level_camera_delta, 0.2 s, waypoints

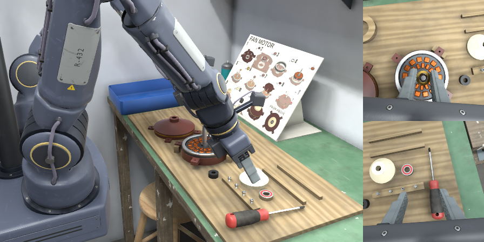R 142 434 712, 45 88 14, 30 0 -95, 54. L 66 436 997, 45 89 8, 17 0 -99, 22. Base. Camera 568, 0 41 91, 100 0 0

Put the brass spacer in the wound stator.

R500500500 L500513500500500500478 B500500500
